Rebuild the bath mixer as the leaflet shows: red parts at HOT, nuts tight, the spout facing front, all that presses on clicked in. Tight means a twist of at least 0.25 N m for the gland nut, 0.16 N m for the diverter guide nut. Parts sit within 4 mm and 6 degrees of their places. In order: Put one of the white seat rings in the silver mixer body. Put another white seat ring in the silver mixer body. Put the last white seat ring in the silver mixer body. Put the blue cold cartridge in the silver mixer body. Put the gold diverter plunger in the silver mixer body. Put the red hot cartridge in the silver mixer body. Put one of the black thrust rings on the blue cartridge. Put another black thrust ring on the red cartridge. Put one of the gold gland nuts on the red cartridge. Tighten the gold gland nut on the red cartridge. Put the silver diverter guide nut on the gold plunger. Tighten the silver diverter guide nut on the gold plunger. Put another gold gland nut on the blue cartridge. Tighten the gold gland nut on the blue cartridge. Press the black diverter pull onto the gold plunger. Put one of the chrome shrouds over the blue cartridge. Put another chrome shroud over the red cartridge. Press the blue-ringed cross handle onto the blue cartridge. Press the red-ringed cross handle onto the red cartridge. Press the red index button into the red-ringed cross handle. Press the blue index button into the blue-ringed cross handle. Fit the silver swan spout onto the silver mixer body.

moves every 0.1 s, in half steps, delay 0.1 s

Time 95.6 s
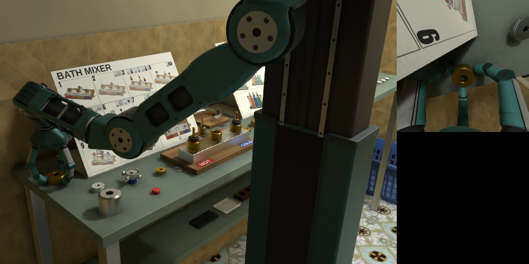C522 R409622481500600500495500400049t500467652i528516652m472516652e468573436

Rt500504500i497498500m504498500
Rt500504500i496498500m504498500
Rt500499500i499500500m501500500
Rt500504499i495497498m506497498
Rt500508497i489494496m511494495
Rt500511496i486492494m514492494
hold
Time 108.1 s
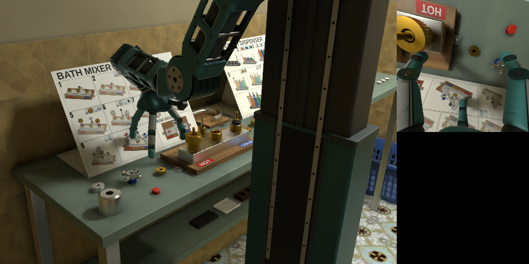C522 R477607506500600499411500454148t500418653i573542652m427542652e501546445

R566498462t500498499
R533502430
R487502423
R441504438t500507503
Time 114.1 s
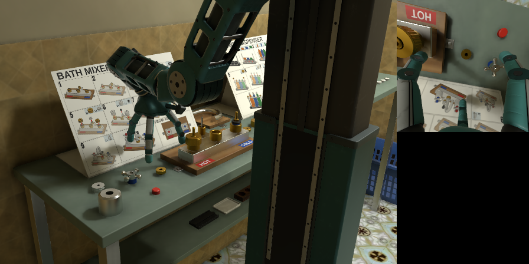C522 R472607503501600499411500455148t500417653i573542652m427542652e499545444

R581498516
R576498474
R544502436t500498500
R502502420
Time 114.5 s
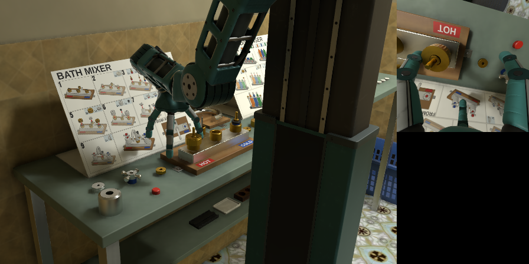C522 R486607501500600499411499454148t500412651i573542652m427542652e508550439

R454502434
R421502461t500507503
R416500521t500507503
R440500569t500506502
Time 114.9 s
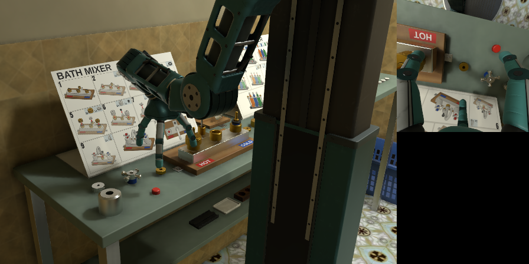C522 R474607494500600500411500455148t500416653i573542652m427542652e503550437

R500500580t500501500
R555498558t500499499
R585498518t500498499
R587498485t500497499
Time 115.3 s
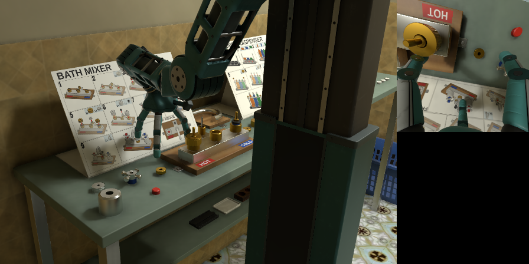C522 R481607507500600500411500454148t500417653i573542652m427542652e503547444

R558500474
hold
hold
R496502503
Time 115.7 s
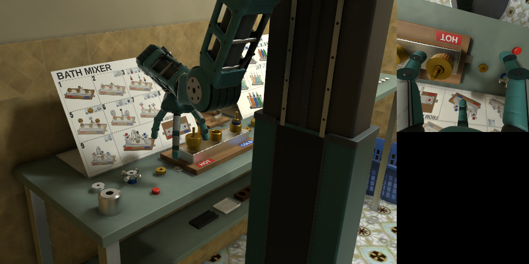C522 R488607503500600500411500454148t500415652i573542652m427542652e508550440

hold
hold
R520498506t500507500i495497500m505497500
R534498516502498500500t500512500i490494500m510494500
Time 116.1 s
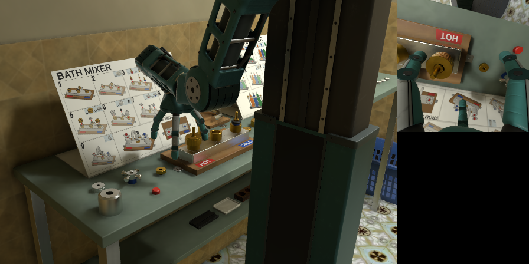C522 R489607504500600500411500455148t500417652i572542652m428541653e508550440

R532500516502488500500t500512500i490494500m510494500
R521500512500476500500t500509500i490494500m510494500
R511500506500468500500t500506500i490494500m510494500
R507500503500462500500t500505500i490494500m510494500
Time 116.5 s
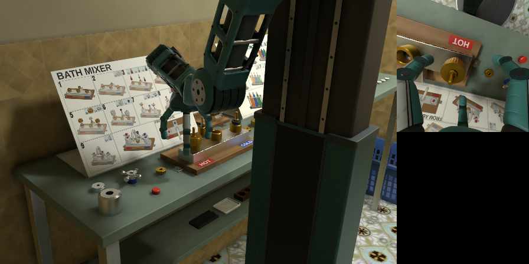C522 R494607507500600500419500442119t500431653i558534653m442534653e512551439

R506500501500460500500t500505500i490494500m510494500
R509500502500460500500t500507500i490494500m510494500
R507498505502460500500t500508500i490494500m510494500
R507500503502460500500t500508500i490494500m510494500
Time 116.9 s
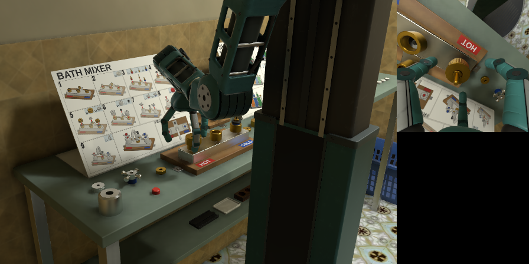C522 R496607507500600500439500421095t500439653i546527653m454527653e515553435

R507500503500460500500t500509500i490494500m510494500
R507500503500462500500t500509500i490494500m510494500
R507500503500462500500t500509500i496497500m505497500
R507500503500460502500t500510500i495497500m505497500
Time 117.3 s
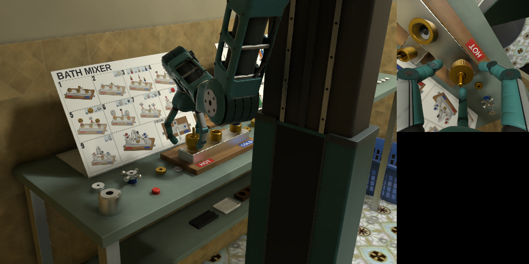C522 R497607508501600500464500407071t500450653i535520653m465520653e517554432

R507500503500460502500t500512500
R507498505502462500500t500504499i493496498m507496498
R507500503502464500500t500518495i475485490m525486490
R505500503500468500500t500503500i501500500m499500500
